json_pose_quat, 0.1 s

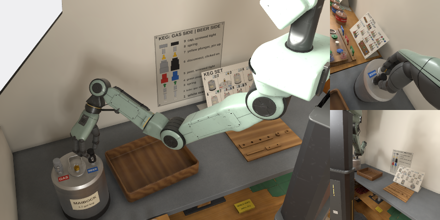R 666 266 1082, 0 0 -100, -4 100 0, 30, tips 19 32 148, 31 81 150, 8 81 150, -13 48 80. Base. Camera -234 819 2115, 51 -58 -64, -76 -64 -3
{"arm": {"position": [0.666, 0.266, 1.082], "rotation": [0.001, -0.018, 1.000, -0.002], "gripper": 0.030, "thumb": [0.019, 0.032, 0.148], "index": [0.031, 0.081, 0.150], "middle": [0.008, 0.081, 0.150], "ring": [-0.013, 0.048, 0.080]}, "base": [0.000, 0.000, 0.000]}

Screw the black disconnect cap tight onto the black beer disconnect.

{"arm": {"position": [0.666, 0.266, 1.083], "rotation": [-0.003, -0.118, 0.993, -0.001], "gripper": 0.023, "thumb": [0.019, 0.035, 0.148], "index": [0.030, 0.075, 0.149], "middle": [0.008, 0.077, 0.150]}}
